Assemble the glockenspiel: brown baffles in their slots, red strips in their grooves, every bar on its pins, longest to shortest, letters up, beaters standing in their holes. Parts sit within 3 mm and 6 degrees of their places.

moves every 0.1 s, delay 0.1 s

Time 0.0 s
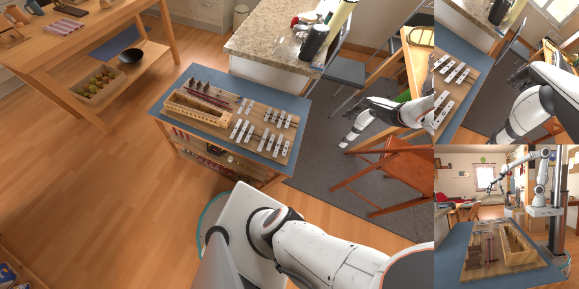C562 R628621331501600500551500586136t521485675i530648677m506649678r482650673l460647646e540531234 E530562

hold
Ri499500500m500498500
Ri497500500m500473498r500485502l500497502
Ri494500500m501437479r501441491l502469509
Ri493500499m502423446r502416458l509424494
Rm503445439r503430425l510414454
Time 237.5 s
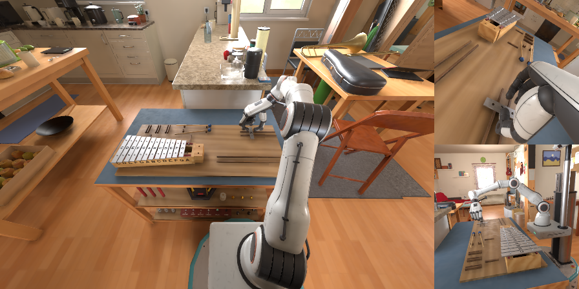C548 R552645404498599484400499505011t524543655i525590656m509562605r486557594l469555584e558562321 E500548

R502503497
R501504498
R500504499
R500504499
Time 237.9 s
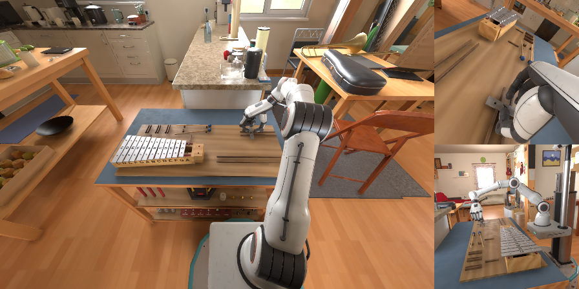C548 R552647403498599484400499505011t524543655i525590656m509562605r486557594l469555584e558562320 E500548

R500503499
R500503499
R500503499
R500504500
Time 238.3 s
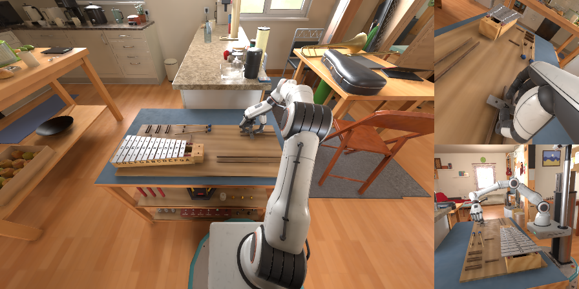C548 R552649403498599484400499505011t524543655i525590656m509562605r486557594l469555584e558562320 E500548

hold
R500500499
hold
hold
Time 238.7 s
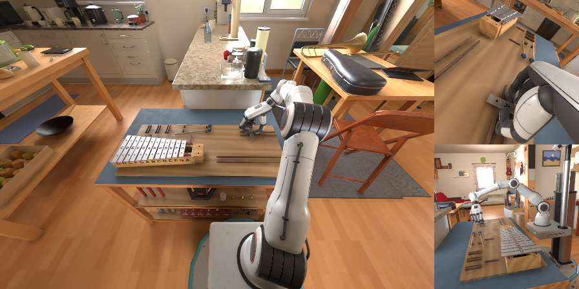C548 R552650403498599484400499505011t524543655i525590656m509562605r486557594l469555584e558563321 E500548

Rt500502499i500498500
Rt500505499i500495500
hold
Ri501495500
Rt500497500i501495500
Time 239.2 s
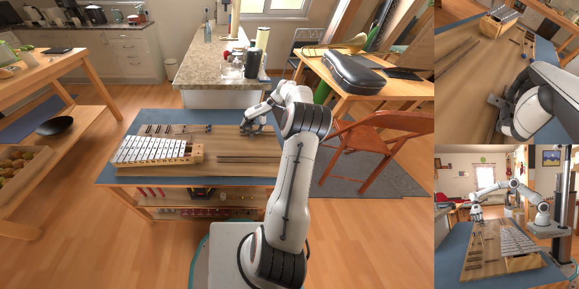C548 R552650403498599484400499505005t524547654i525586657m509562605r486557594l469555584e558562321 E500548

Rt500498500i500499499
Rt500504498i500496497m500500497r500500498l501500498
Rt501511497i501492496m500499495r500500496l501501496
Rt501513496i502489496r500500496
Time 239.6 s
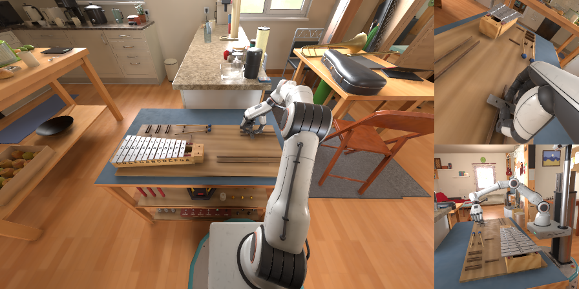C548 R552650403498599484400499505005t524546654i526583656m509562604r486557592l470556583e558562321 E500548

Ri502489495m500500495r500500496l501501496
Rm500500495r500500496l501501497
Rr500500496l501501497
Rm500500496r500501496l500501497
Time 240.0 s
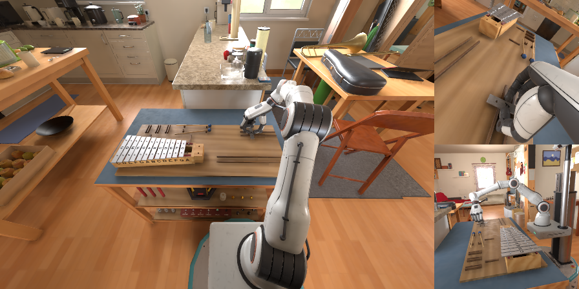C548 R552650403498599484400499505004t524546655i525583657m509561597r486557587l470557578e558562321 E500548

R499496499m500500496r500501496l500500497
R498492498m500500496r499501496l500501497
R490489495m500501496r499501497l500501497
R480489490
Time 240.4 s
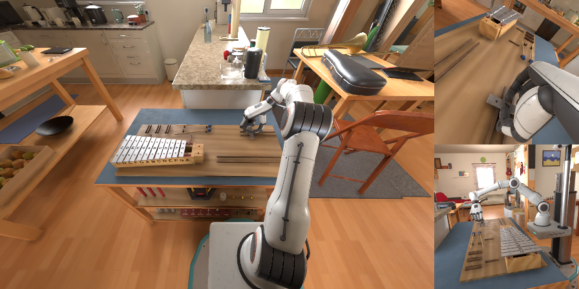C548 R552648403498599484400499505004t524546655i525583657m509561592r486558582l470558574e558562320 E500548

R469488484m500502498r500502498l500501498
R462486479
R458486478
R456487477m500501499r499502499
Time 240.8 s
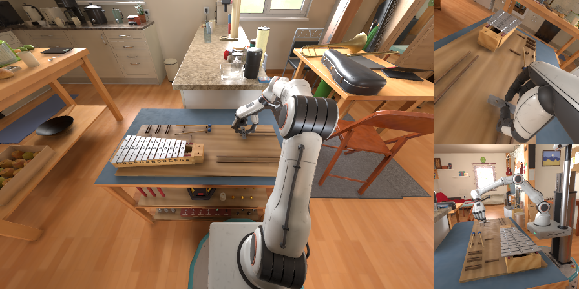C548 R537643396499599484400499505005t524547655i525583657m509563590r486560580l469559572e552553313 E500548

R455487477
R456486477
R457487477
R457487477
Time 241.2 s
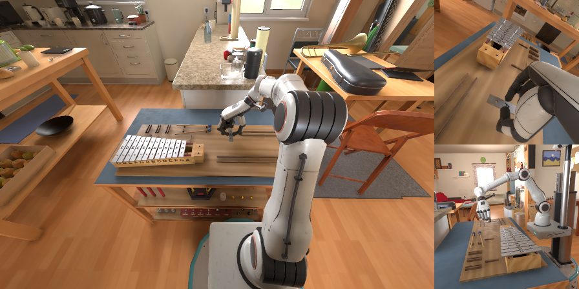C548 R517638386499599484400500505006t524547655i525583657m509564589r485561579l469560572e544545303 E500548

R456487478
R456487478
R456488477
R456488477
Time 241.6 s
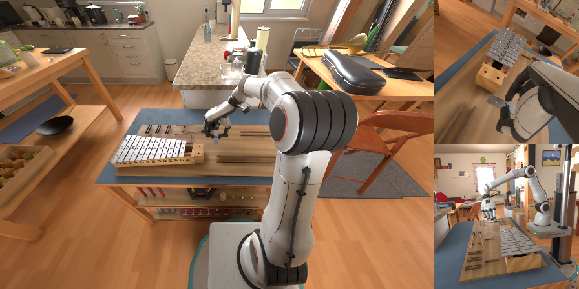C548 R497632381499599484400500505006t524546655i525583657m509564589r485561579l469560572e538539298 E500548

R456490476
R457492477
R459495478500500501500
R462498480
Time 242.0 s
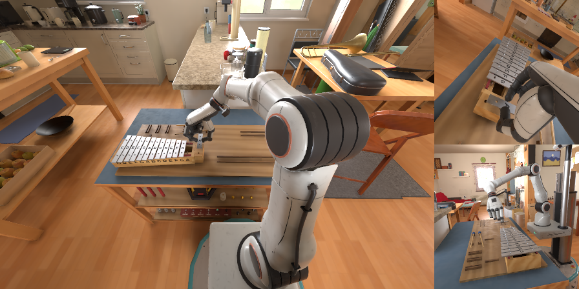C548 R478628371499599484400500505006t524546655i525583657m509564589r485561579l469560572e534536289 E500548

R473501486
R484504491
R494503496
hold
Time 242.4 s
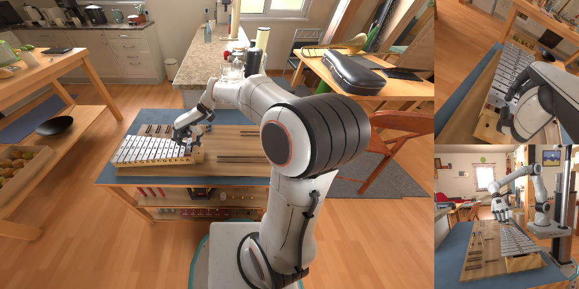C548 R467630366499599484400500505006t524546655i525583657m509564589r485561579l469560572e532535286 E500548

R501499500
hold
hold
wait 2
R502500499
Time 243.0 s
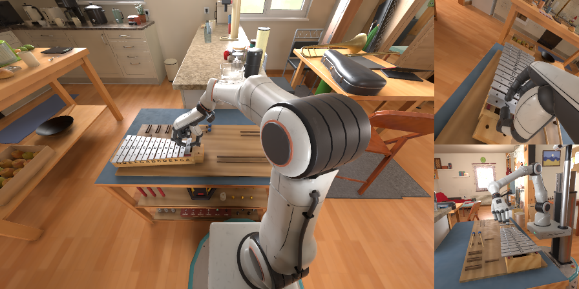C548 R467630366498599484400499505006t524546655i525583657m509564589r485561579l469560572e532535286 E500548

hold
hold
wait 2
R499500499
R498502499
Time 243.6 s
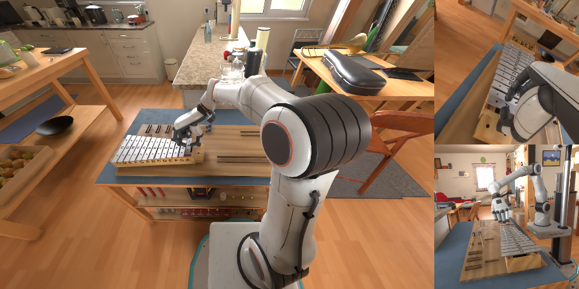C548 R467630366498599484400499505006t524546655i525583657m509564589r485561579l469560572e532535286 E500548

R498502500500501499500
R499502500
R499502499
R500503499
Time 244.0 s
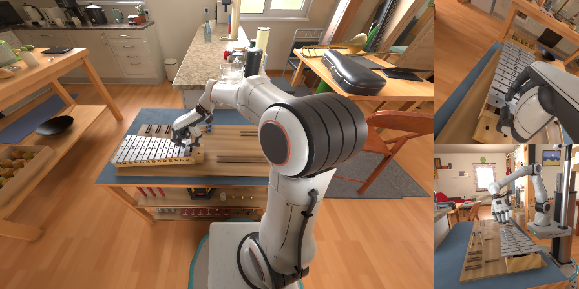C548 R466631366499599484400500506006t524546655i525583657m509564589r485561579l469560572e531535287 E500548

R501503499
R501504499
R501504499
R501503499
